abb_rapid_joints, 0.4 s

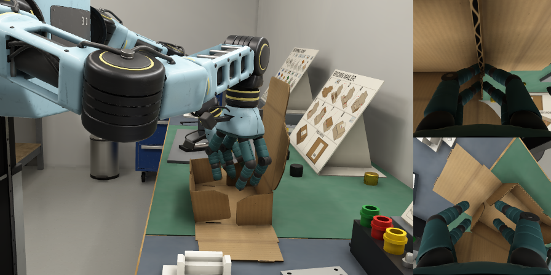R joints 71 29 -74 100 -103 99 110, 451 -75 109, -2 2 -100, -74 68 3, 42, tips 19 -29 131, 19 29 131, -19 29 131, -19 -29 131. L joints 63 56 -87 127 -143 79 172, 454 177 45, 48 5 -87, -10 100 0, 0, tips 19 5 130, 19 -6 131, -19 -6 130, -19 6 130. Torso joints 733. Base. Camera 458 -860 357, -8 97 -22, 99 9 4
T_ROB_R: MoveAbsJ [71.5,29.5,-73.6,100.3,-103.2,98.7,110.2], vmax, fine, tool0;
T_ROB_R: g_MoveTo 42.0;
T_ROB_R: Set_thumb [18.7,-29.0,130.9];
T_ROB_R: Set_index [18.6,29.2,131.0];
T_ROB_R: Set_middle [-18.6,28.7,130.8];
T_ROB_R: Set_ring [-18.6,-29.2,131.2];
T_ROB_L: MoveAbsJ [63.3,55.6,-86.9,127.3,-142.7,79.1,172.5], vmax, fine, tool0;
T_ROB_L: g_MoveTo 0.0;
T_ROB_L: Set_thumb [18.5,5.5,130.1];
T_ROB_L: Set_index [18.6,-6.4,130.7];
T_ROB_L: Set_middle [-18.6,-5.9,130.3];
T_ROB_L: Set_ring [-18.6,6.1,130.0];
Set_torso [732.7];
Set_base [0.0,0.0,0.0];

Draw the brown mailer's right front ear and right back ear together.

T_ROB_R: MoveAbsJ [71.8,31.6,-74.2,100.1,-101.5,97.4,87.4], vmax, fine, tool0;
T_ROB_R: g_MoveTo 44.5;
T_ROB_R: Set_thumb [18.7,-30.7,130.9];
T_ROB_R: Set_index [18.6,30.2,131.0];
T_ROB_R: Set_middle [-18.6,30.7,130.8];
T_ROB_R: Set_ring [-18.6,-30.1,131.2];
T_ROB_L: MoveAbsJ [63.2,55.4,-87.1,126.9,-142.7,79.1,172.3], vmax, fine, tool0;
T_ROB_L: Set_thumb [18.0,-21.6,112.1];
T_ROB_L: Set_index [18.6,33.5,95.7];
T_ROB_L: Set_middle [-18.6,30.5,101.0];
T_ROB_L: Set_ring [-18.6,-31.3,98.1];
